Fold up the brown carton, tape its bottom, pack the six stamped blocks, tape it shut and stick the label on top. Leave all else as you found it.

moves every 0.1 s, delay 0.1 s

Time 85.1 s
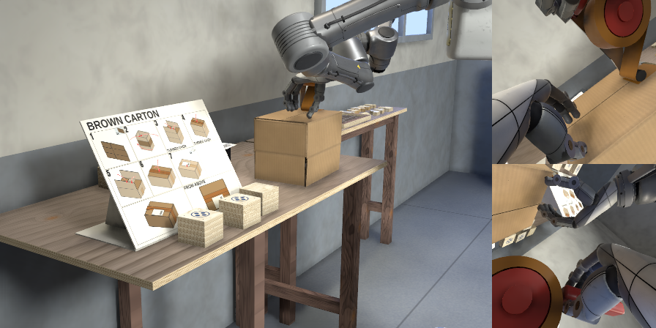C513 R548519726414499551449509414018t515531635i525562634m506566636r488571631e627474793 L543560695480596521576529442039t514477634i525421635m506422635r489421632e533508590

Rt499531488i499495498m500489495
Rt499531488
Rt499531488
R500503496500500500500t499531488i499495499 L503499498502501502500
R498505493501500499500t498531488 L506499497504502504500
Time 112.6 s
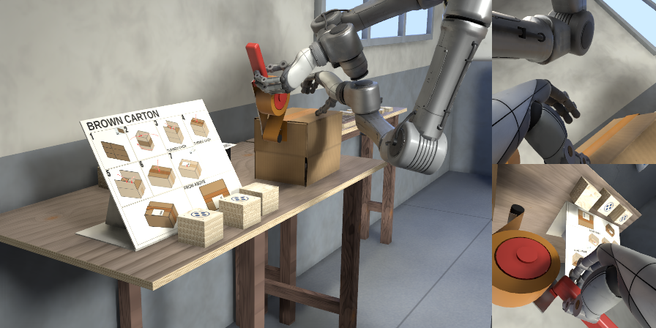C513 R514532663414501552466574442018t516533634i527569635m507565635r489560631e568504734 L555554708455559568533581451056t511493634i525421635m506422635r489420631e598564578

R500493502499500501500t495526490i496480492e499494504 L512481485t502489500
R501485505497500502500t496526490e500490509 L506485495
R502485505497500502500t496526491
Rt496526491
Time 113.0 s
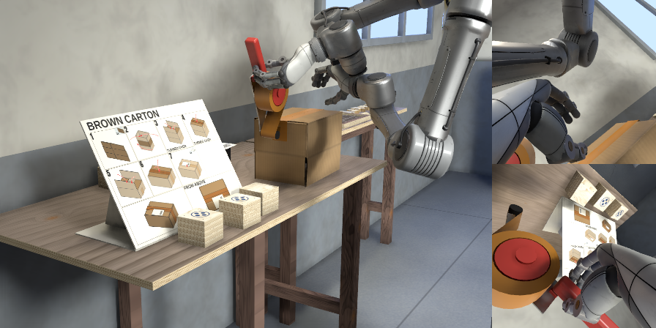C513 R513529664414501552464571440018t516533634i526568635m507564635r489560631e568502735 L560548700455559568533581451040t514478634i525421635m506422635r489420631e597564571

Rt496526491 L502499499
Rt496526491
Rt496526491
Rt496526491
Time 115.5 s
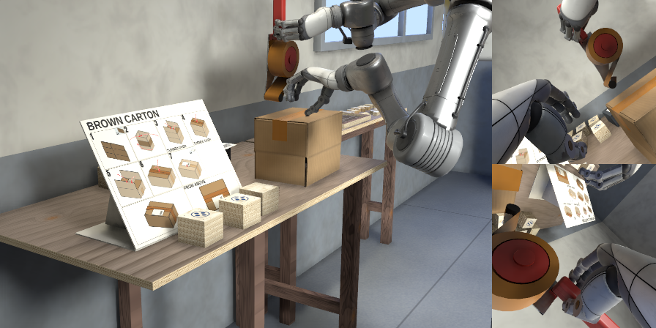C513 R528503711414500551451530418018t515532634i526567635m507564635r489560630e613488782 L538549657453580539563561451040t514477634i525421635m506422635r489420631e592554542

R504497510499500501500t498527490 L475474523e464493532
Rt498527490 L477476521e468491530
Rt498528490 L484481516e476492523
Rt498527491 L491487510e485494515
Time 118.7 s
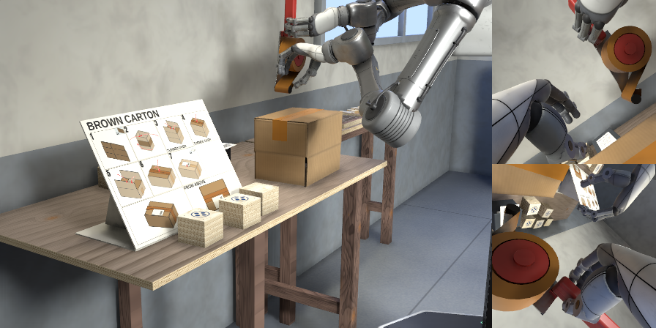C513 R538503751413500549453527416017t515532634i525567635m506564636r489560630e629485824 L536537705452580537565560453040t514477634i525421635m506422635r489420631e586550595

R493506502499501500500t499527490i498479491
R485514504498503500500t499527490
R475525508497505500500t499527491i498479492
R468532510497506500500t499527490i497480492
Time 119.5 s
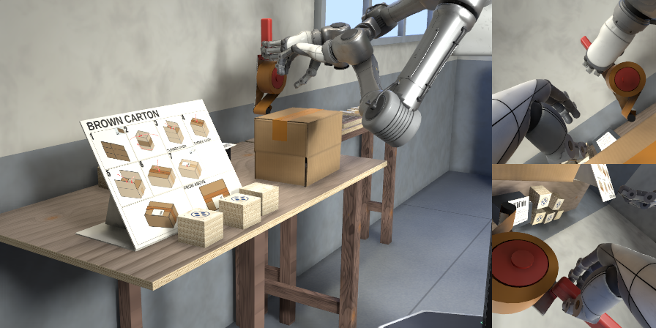C513 R517523758420505559443520421017t515532634i527567635m506564636r489560630e622498818 L536538705452580536565560453040t514477634i525421635m506422635r489420631e586550595

R467536512495506499500t500528490r500497499e485524483
R470538512495507498500t500528490e484522482
R475541512494508496500t500527491e485521481
R479542512492508494500t500527491e487519482
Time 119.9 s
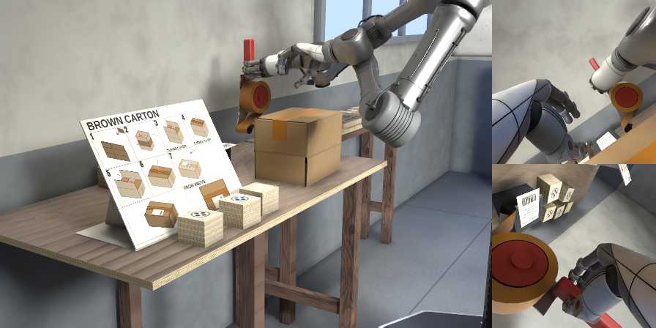C513 R504540764426511567435515426017t515532634i527567635m506564636r489561630e616509811 L536537705452580536565560453040t514477634i525421635m506422635r489420631e586551595

R483540513491509492500t500527491e488516483
R487537515490510491500t500528490e489512485
R490529516489511491500t500528490
R491522517488512491500t500528490
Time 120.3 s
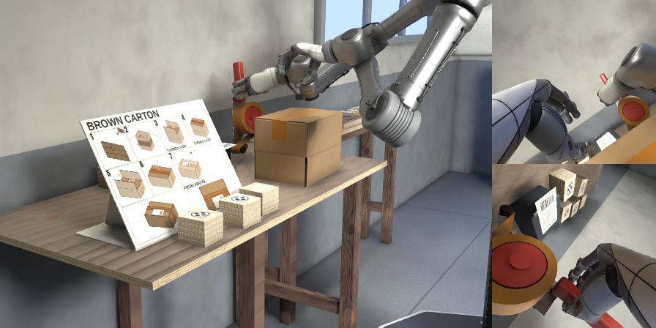C513 R497558771439528574426513434017t515532635i527566635m506564636r489560630e611516804 L536537705452580537565560453040t514477634i525421635m506422635r489420631e586550595

R494514517488513492500t500528490
R496509516489513493500t500528490
R499506516489514494500t500528490m500496498
R501505516489514495500t501528490
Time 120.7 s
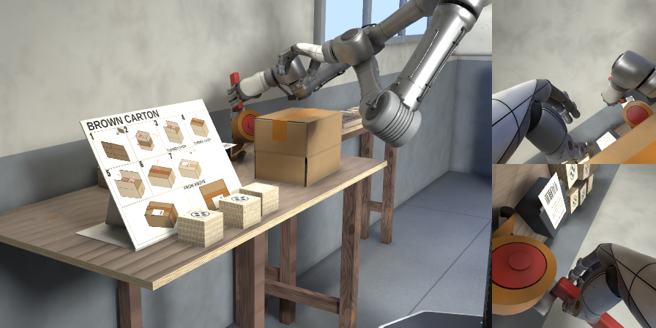C513 R494566779457547577416512447017t515532635i527566635m506564635r489560630e608517800 L536537705452580537565560453040t514477634i525421635m506422635r489420631e586550595

R503506515489514495500t501528490
R504506516489514495500t501528490
R506508516489514496500t501528490e496499498
R508509516489514497500t501529490m500497499
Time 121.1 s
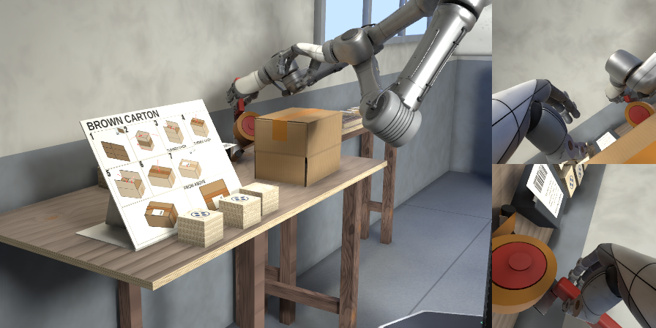C513 R496570786477562575407510463017t515531635i527566634m506563635r489560630e607518799 L536537705452580537565560453040t514477634i525421635m506422635r489420631e586550595

R509510517488513497500t501529490
R510511517488512497500t501529490
R510513518487511498500t501529490
R510515519486510498500t501529490
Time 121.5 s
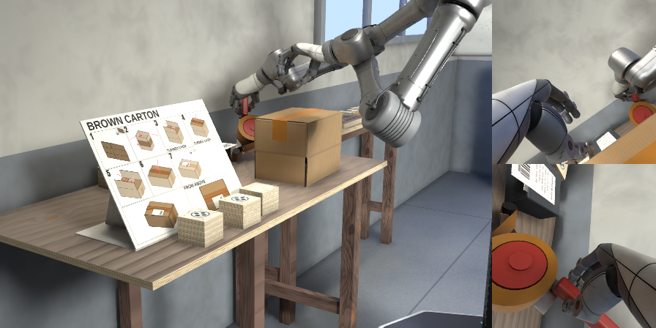C513 R500576793493576565402508480018t515531635i527566634m506563635r489559630e608518799 L536537705452580537565560453040t514477634i525421635m506422635r489420631e586550595

R509518520484508498500t502529490
R508519519483506499500t502529489
R506522519483503500500t502529489
R504523519483501500500t502530489
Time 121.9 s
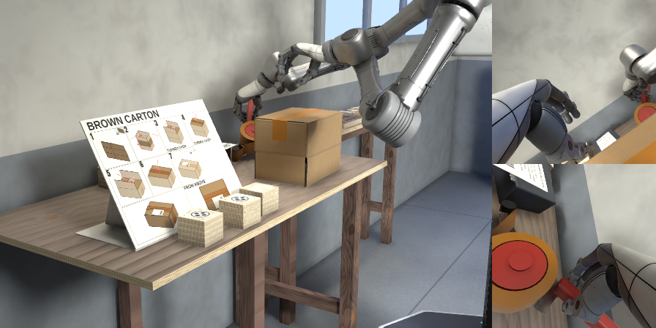C513 R504585801500590544401506489018t515531635i526566634m506563635r489559630e612520802 L536537705452580537565560453040t514477634i525421635m506422635r489420631e586550595

R502525518483500500500t502530489
R502527516483500500500t502529489r500497499
R501527513482500500500t502530489
R501526511483499500500t502530489
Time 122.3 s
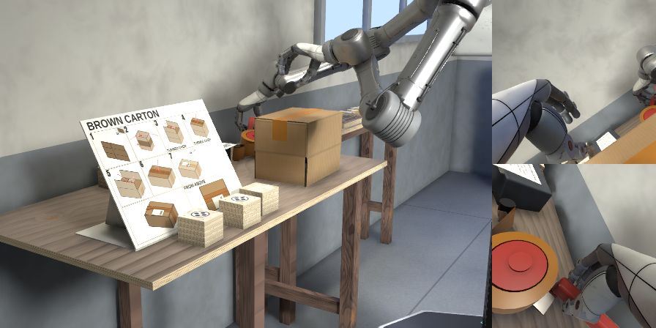C513 R504598808501598519401503489017t515531635i527565634m506563635r489560630e613520802 L536537705452580537565560453040t514477634i525421635m506422635r489420631e586550595

R501520509487499501500t502530489
R501513505492500501500t502530489
R502506501496500500500t502529490r500496498
R501500499t502529490r500495498e492497496
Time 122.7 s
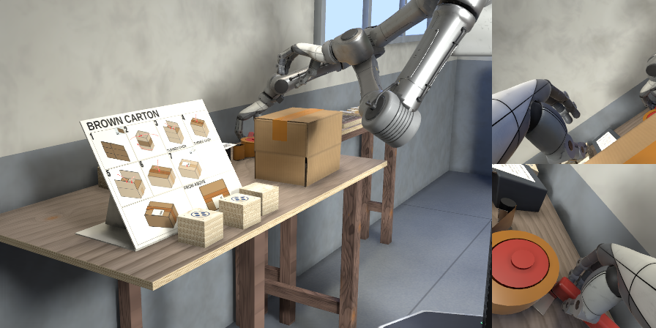C513 R504606811499600501401499488017t515531635i527566634m506564635r489560631e608519799 L536537705452580536565560453040t514477634i525421635m506422635r489420631e586550595

Rt502528490e494497497
Rt502529490
Rt502521494i497486495m500497499r500496498
Rt500506499i499496499m500499500r500499500
R502499499t500499500i500501500m500501500r500501500
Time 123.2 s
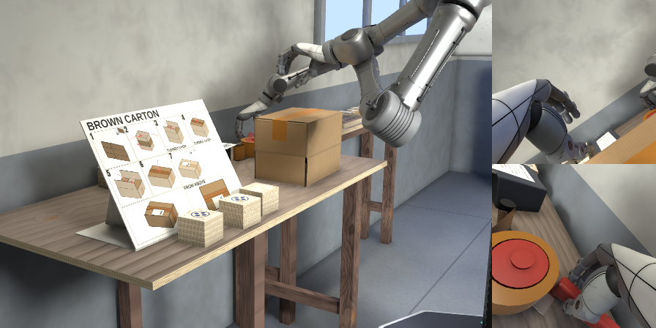C513 R504606811500600500401500488019t515530635i527566635m507564636r490561631e607518799 L536537705452580537565560453040t514477634i525421635m506422635r489420631e586550595

hold
Ri500501500m500501500r500501500
Rt500499500m500501500r500501500
Rt500497500i500503500m500504500r500504500
Rt499494499i500508500m500509500r500510500
Rt499493499i499512500m500511500
R501498498t499493500i499512501m500512500r500510500
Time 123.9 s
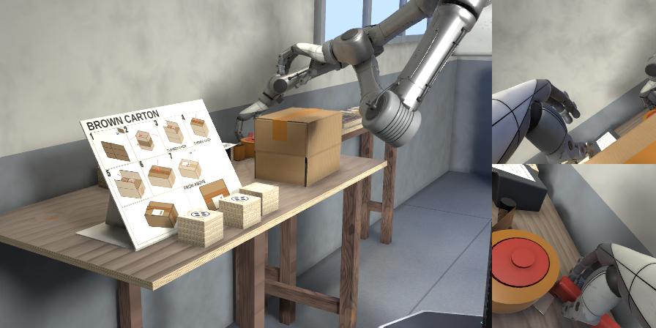C513 R504606811500600501401500488028t515527635i527572635m507570636r489566631e607518799 L536537705452580537565560453040t514477634i525421635m506422635r489420631e586550595

Rt499492500i499511501m500511500r499512500
Rt499495500i499506500r499512500
Ri499502500
Ri499499500
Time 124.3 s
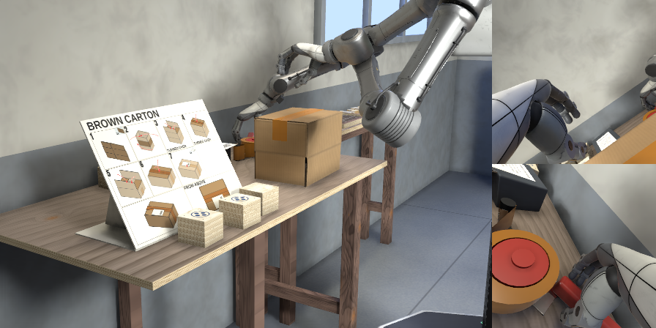C513 R504606811500600501401500488051t513518634i526586636m507584636r489581631e607519799 L536537705452580537565560453040t514477634i525421635m506422635r489420631e586550595

hold
Ri500499500
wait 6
R501496499
R501486498
R501474498
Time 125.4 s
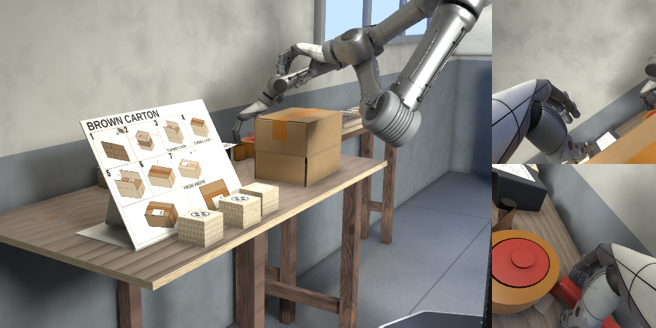C513 R504606811500600501401500488052t513517634i525585636m507585636r489585631e607518799 L536537705452580537565560453040t514477634i525421635m506422635r489420631e586550595

R502460499
R502453499
R501458499
R501470498
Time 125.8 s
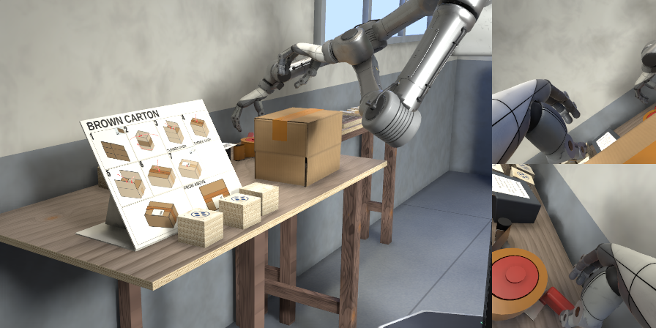C513 R504592811500600501401500488052t513517634i525585636m507585636r489585631e612512806 L536537705452580537565560453040t514477634i525421635m506422635r489420631e586550595

R501484498
R501493499
R501498499
hold
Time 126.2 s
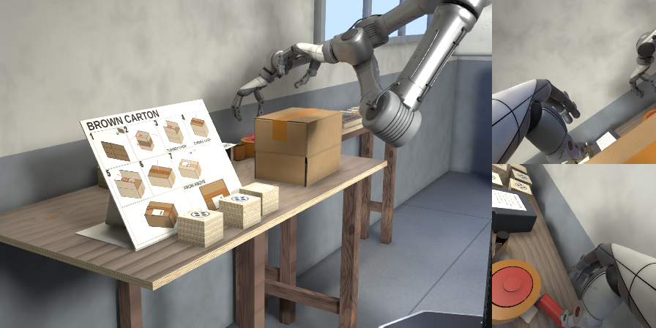C513 R504584811500600501401500488052t513517634i525585636m507585636r489585631e614509809 L536537705452580537565560453040t514477634i525421635m506422635r489420631e586550595

hold
hold
R501498498
R501497498
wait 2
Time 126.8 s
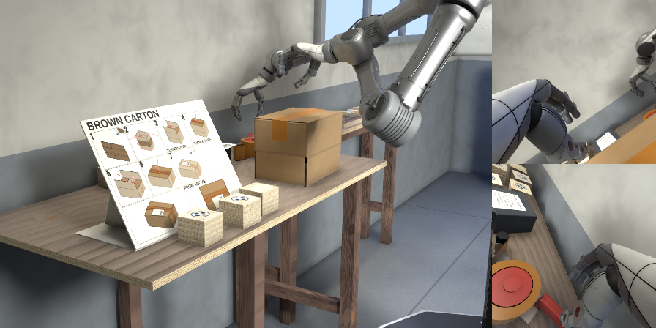C513 R504584810500600501401500488052t513517634i525585636m507585636r489585631e614509809 L536537705452580537565560453040t514477634i525421635m506422635r489420631e586550595

R502499498500501500500 L500499497t500501500i500499500m500499500r500499501
R508498493498502502500 L495499491502500499500t499504500i500496500m500495500r500496501
R516498486497504505500 L489499482504501497500t499505500i500494500m500494500r500495500
R526498476495507508500 L482499470506502494500
